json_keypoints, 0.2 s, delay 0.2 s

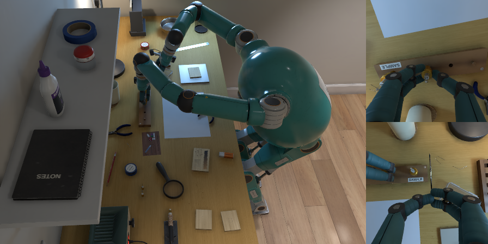R 537 -202 94, 37 0 -93, -2 -100 -1, 0, tips 0 4 134, 12 15 135, -12 14 135. L 604 -83 46, 0 -1 -100, 23 97 -1, 11, tips 0 17 145, 12 -11 146, -12 -11 146. Base. Camera 541 1232 1294, -6 -68 -73, -100 8 1
{"right": {"points": [491.8, -201.7, 205.7, 537.0, -192.0, 94.5, 536.6, -212.0, 94.4], "thumb": [0.0, 4.2, 133.7], "index": [11.5, 14.5, 134.6], "middle": [-11.5, 13.8, 134.6]}, "left": {"points": [603.5, -82.0, 165.8, 607.2, -67.9, 45.7, 600.2, -97.8, 45.9], "thumb": [0.0, 16.8, 144.8], "index": [11.5, -11.3, 146.5], "middle": [-11.5, -10.5, 146.1]}, "base": [0.0, 0.0, 0.000]}

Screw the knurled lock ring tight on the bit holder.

{"right": {"points": [491.7, -201.7, 205.8, 537.0, -192.0, 94.6, 536.5, -212.0, 94.5], "thumb": [0.0, 20.8, 119.7], "index": [11.5, -0.9, 125.8], "middle": [-11.5, -1.2, 125.5]}, "left": {"points": [602.1, -80.2, 165.6, 611.2, -76.6, 45.6, 593.5, -85.9, 45.7], "thumb": [0.0, -11.2, 129.8], "index": [11.5, 11.2, 134.4], "middle": [-11.5, 11.1, 135.0]}}
